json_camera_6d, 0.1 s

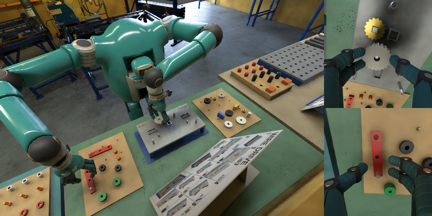R -306 270 584, 7 67 74, 84 -45 32, 34, tips 0 -26 146, 12 25 146, -12 25 146. L -12 52 693, 7 67 74, 65 53 -54, 40, tips 0 28 145, 12 -29 147, -12 -29 147. Base. Camera 650, -7 -67 -74
{"right": {"position": [-0.306, 0.270, 0.584], "rotation": [-0.545, -0.596, 0.590, 0.836, -0.446, 0.320], "gripper": 0.034, "thumb": [0.000, -0.026, 0.146], "index": [0.012, 0.025, 0.146], "middle": [-0.012, 0.025, 0.146]}, "left": {"position": [-0.012, 0.052, 0.693], "rotation": [0.753, -0.523, 0.400, 0.655, 0.532, -0.537], "gripper": 0.040, "thumb": [0.000, 0.028, 0.145], "index": [0.012, -0.029, 0.147], "middle": [-0.012, -0.029, 0.147]}, "base": [0.000, 0.000, 0.000]}

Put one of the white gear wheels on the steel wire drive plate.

{"right": {"position": [-0.306, 0.269, 0.584], "rotation": [-0.543, -0.597, 0.590, 0.836, -0.446, 0.319], "gripper": 0.034, "thumb": [0.000, -0.027, 0.146], "index": [0.012, 0.025, 0.147], "middle": [-0.012, 0.025, 0.147]}, "left": {"position": [-0.011, 0.061, 0.703], "rotation": [0.753, -0.523, 0.400, 0.655, 0.532, -0.537], "gripper": 0.025, "thumb": [0.000, 0.015, 0.142], "index": [0.012, -0.018, 0.144], "middle": [-0.012, -0.018, 0.145]}, "base": [0.000, 0.000, 0.000]}
